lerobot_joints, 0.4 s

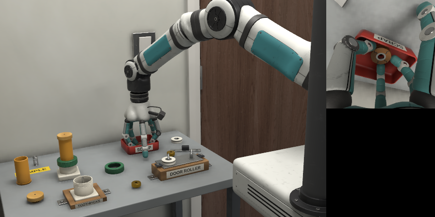R joints -21 55 64 0 60 -40, 701 241 20, 0 0 -100, 49 87 0, 39, tips 0 -27 146, 89 -29 145, 17 23 147, -16 22 146, -90 -29 145. Torso joints 666. Base. Camera -524 627 499, 90 -34 -27, -36 -93 -3
{"j1.pos": -20.6, "j2.pos": 55.4, "j3.pos": 64.5, "j4.pos": 0.0, "j5.pos": 60.0, "j6.pos": -39.9, "grip.pos": 25, "thumb_x.pos": 0.0, "thumb_y.pos": -27.0, "thumb_z.pos": 146.3, "index_x.pos": 88.9, "index_y.pos": -28.7, "index_z.pos": 144.7, "middle_x.pos": 16.5, "middle_y.pos": 22.6, "middle_z.pos": 147.0, "ring_x.pos": -15.7, "ring_y.pos": 22.3, "ring_z.pos": 146.1, "little_x.pos": -90.4, "little_y.pos": -29.5, "little_z.pos": 144.9, "t1.pos": 666.0, "forward.pos": 0.0, "left.pos": 0.0, "turn_left.pos": 0.0}

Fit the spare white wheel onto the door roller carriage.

{"j1.pos": -20.3, "j2.pos": 51.8, "j3.pos": 66.1, "j4.pos": -0.1, "j5.pos": 61.9, "j6.pos": -42.7, "grip.pos": 29, "thumb_x.pos": 0.0, "thumb_y.pos": -30.9, "thumb_z.pos": 146.5, "index_x.pos": 102.4, "index_y.pos": -32.9, "index_z.pos": 137.5, "middle_x.pos": 19.0, "middle_y.pos": 25.6, "middle_z.pos": 147.0, "ring_x.pos": -17.8, "ring_y.pos": 25.7, "ring_z.pos": 146.1, "little_x.pos": -102.4, "little_y.pos": -33.1, "little_z.pos": 137.5, "t1.pos": 666.1, "forward.pos": -0.2, "left.pos": 0.0, "turn_left.pos": 0.0}
